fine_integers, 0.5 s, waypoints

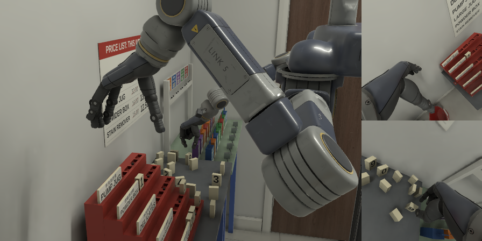R 541 -311 83, 0 0 -100, 99 -12 0, 11, tips 15 28 124, 15 65 126, 6 43 74, -10 40 66, -21 39 59. L 373 417 412, 0 0 -100, -100 0 0, 96, tips 15 12 123, 21 -106 124, 4 -106 125, -13 -107 122, -28 -104 102. Base. Camera 44 961 610, 37 -88 -30, -92 -39 0
54144,-31069,8325,-23518,-20781,15,1064,1478,2823,12436,1532,6454,12572,648,4320,7439,-1009,4037,6556,-2109,3870,5946,37310,41722,41165,22199,-22179,-11,9600,1505,1205,12307,2108,-10569,12422,400,-10622,12529,-1251,-10690,12154,-2811,-10438,10221,0,0,0

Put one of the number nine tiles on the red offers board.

54306,-30918,5667,-23521,-20781,23,1051,1467,2836,12435,1506,6450,12574,641,4311,7439,-1019,4049,6532,-2077,3885,5874,37335,41733,41151,22202,-22182,-3,9600,1505,1205,12307,2108,-10568,12422,401,-10622,12529,-1251,-10689,12154,-2811,-10438,10221,-4,-15,1
